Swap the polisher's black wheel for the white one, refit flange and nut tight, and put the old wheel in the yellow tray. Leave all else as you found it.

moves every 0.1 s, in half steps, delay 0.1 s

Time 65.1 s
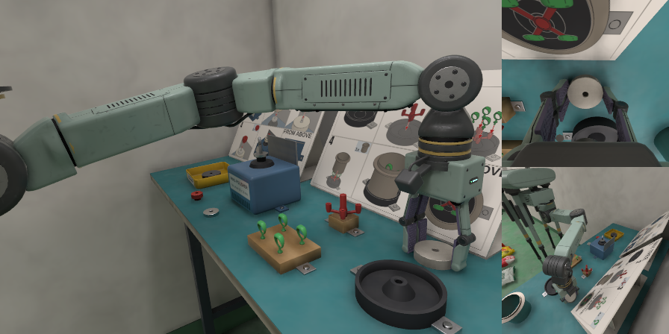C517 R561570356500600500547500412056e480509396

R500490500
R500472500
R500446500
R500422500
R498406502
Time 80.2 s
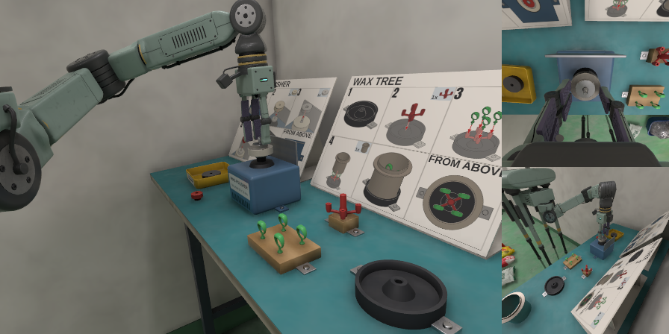C517 R499532429500600500547500412048e411492435

R480464505500492500500
R460474510500484500500
R439486515500476500500
R425494519500470500500
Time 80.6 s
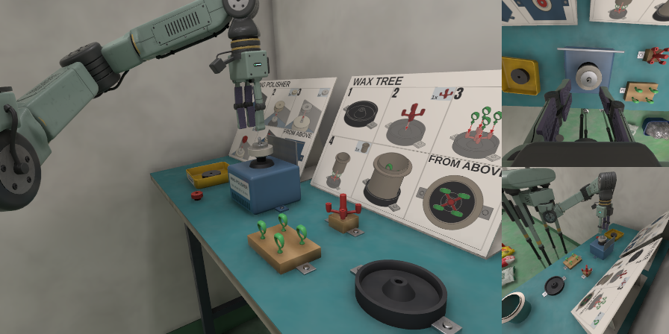C517 R493525430500600500554500416048e404489434

R423500520498466502500
R427506519498464502500
R433510517500464502500
R439516515500464500500e435498487
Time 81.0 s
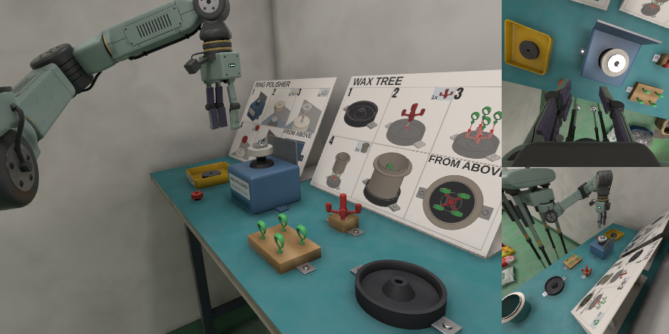C517 R477526434500600500573500432048e388489432

R441520515500464500500e437500485
R445528515500464502500e443504487
R449538514498464502500e445508486
R455548512498464500500e449514488
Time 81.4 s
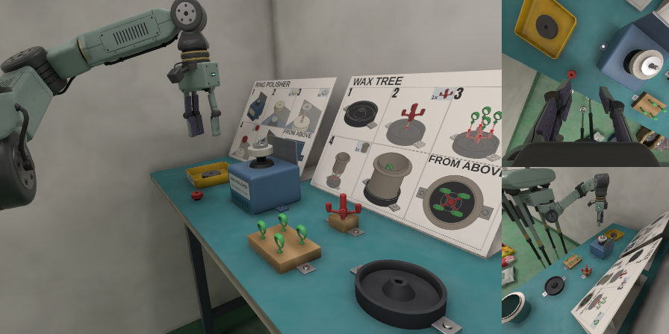C517 R465531437500600500589500454048e376490429

R460554510500464500500
R468562507500466500500
R476574507500464500500
R484580505500466500500
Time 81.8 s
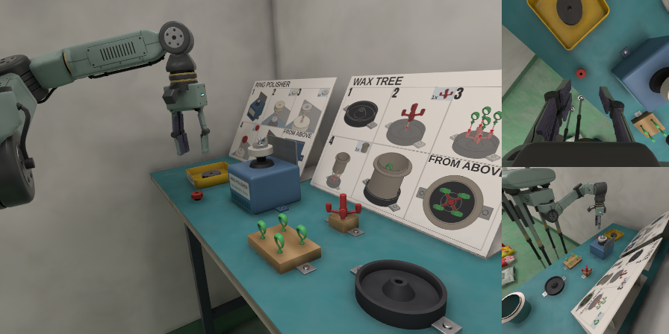C517 R457543439500600499598500478048e367494428

R490584502500470502500
R496574500500480500500
R498554500
R500530500
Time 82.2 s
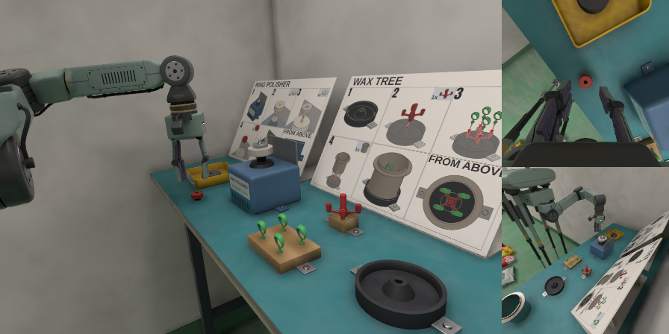C517 R455559440500600499600500497048e365500429

R500512500
hold
R500500500
hold
R500506500
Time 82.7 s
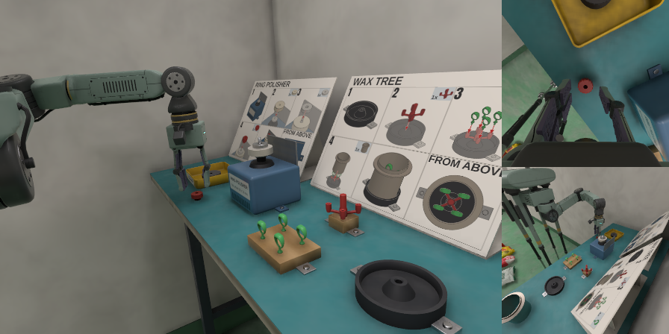C517 R455562440500600500600500497048e365501429

R500516500
R500524500
R502526500
R500526500
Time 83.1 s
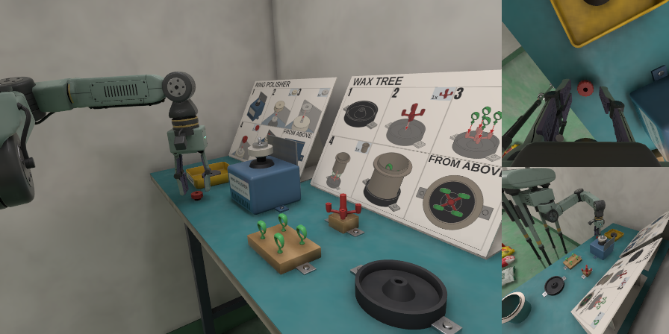C517 R455566440500600499600500497048e365503429

R500522500
R500514500
hold
hold
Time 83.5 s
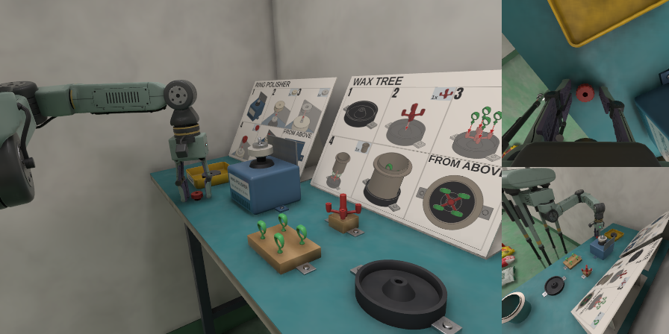C517 R455570440500600500600500497048e365504430

R500500500
hold
R500500500500500500460
R500500500500500500460
R500500500500500500460
R500500500500500500460
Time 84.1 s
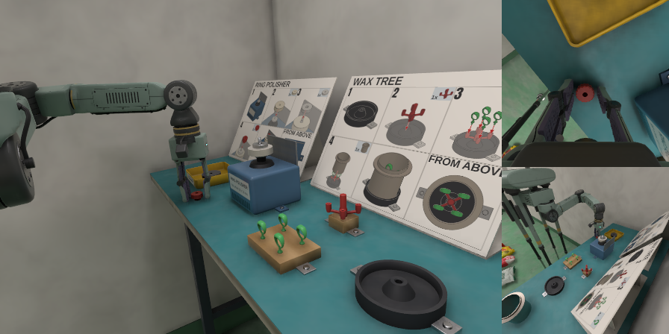C517 R455570440500600500600500497033e365504430

hold
hold
hold
hold
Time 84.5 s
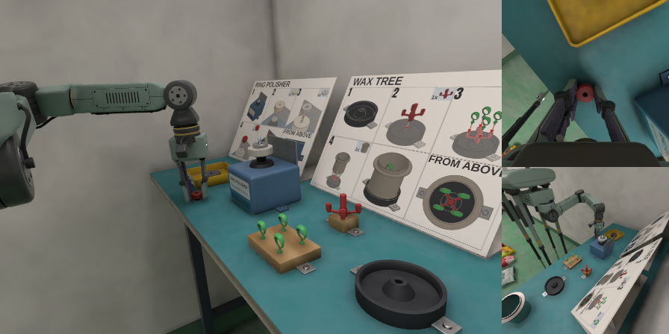C517 R455570440500600500600500497028e365504430

hold
hold
R500490500500498500500
R500472500500496500500
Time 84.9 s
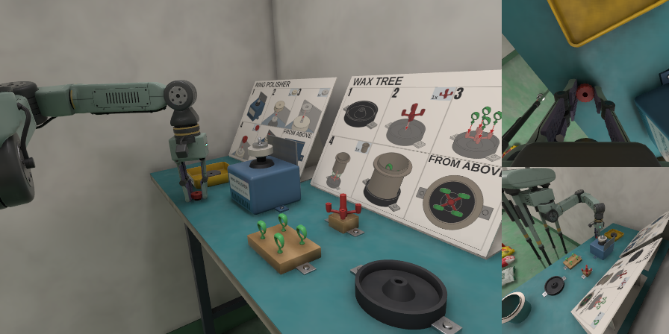C517 R455569440500600500600500497027e365504430

R500444500500490500500
R500418500500482500500
R502406500500474502500
R508398500500466502500
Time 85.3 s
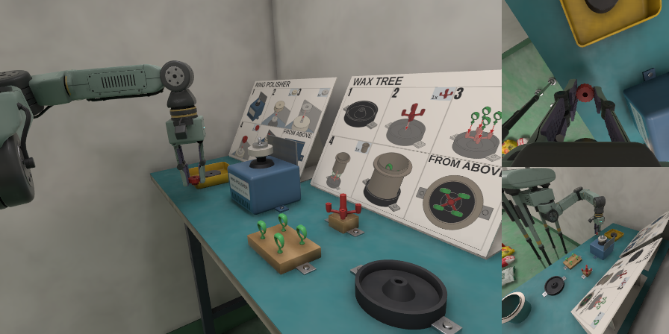C517 R456551440500600500599500512027e366496428

R518404495498462500500
R532408493498460500500e534456496
R546422490500462500500e548472508
R557436485500462500500e560470509
